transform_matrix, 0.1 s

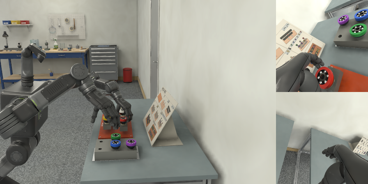R 474 -431 321, 0 0 -100, 88 -47 0, 96, tips 15 -12 123, 21 106 124, 4 106 125, -13 107 122, -28 104 102. L 557 137 114, 0 -1 -100, -77 64 -1, 66, tips 15 -6 125, 24 -87 126, 6 -87 126, -10 -39 65, -21 -39 59. Base. Camera 535 -1391 706, 7 96 -26, 100 -8 -1
right matrix: 0.471 0.882 -0.003 0.474 0.882 -0.471 0.004 -0.431 0.002 -0.005 -1.000 0.321; gripper: 0.096; thumb: 0.015 -0.012 0.123; index: 0.021 0.106 0.124; middle: 0.004 0.106 0.125; ring: -0.013 0.107 0.122; little: -0.028 0.104 0.102
left matrix: -0.639 -0.769 0.004 0.557 -0.769 0.639 -0.006 0.137 0.002 -0.007 -1.000 0.114; gripper: 0.066; thumb: 0.015 -0.006 0.125; index: 0.024 -0.087 0.126; middle: 0.006 -0.087 0.126; ring: -0.010 -0.039 0.065; little: -0.021 -0.039 0.059
base: 0.000 0.000 0.000

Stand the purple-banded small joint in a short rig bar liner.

right matrix: 0.471 0.882 -0.003 0.474 0.882 -0.471 0.005 -0.431 0.003 -0.005 -1.000 0.321
left matrix: -0.639 -0.769 -0.003 0.556 -0.769 0.639 0.005 0.137 -0.002 0.005 -1.000 0.125; gripper: 0.070; thumb: 0.015 -0.003 0.125; index: 0.024 -0.090 0.126; middle: 0.006 -0.091 0.126; ring: -0.010 -0.040 0.066
